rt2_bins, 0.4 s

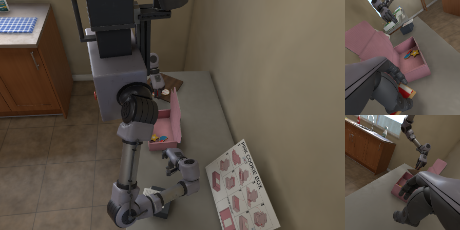R 171 -190 176, -20 21 -96, 3 98 20, 36, tips 15 21 124, 23 73 125, 5 73 125, -11 40 66, -27 38 59. L 248 309 137, 0 1 -100, -12 99 1, 37, tips 15 -16 124, 22 -62 126, 5 -74 125, -12 -41 60, -27 -39 54. Base. Camera -68 -754 1252, 25 60 -76, 95 -30 8

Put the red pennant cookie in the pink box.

0 128 128 128 128 128 128 157 128 128 128 128 128 128 128 128 128 128 128 128 128 128 128 108 60 124 128 129 130 194 128 128 128 128 128 128 128 128 128 128 128 128 128 128 128 128 128 128
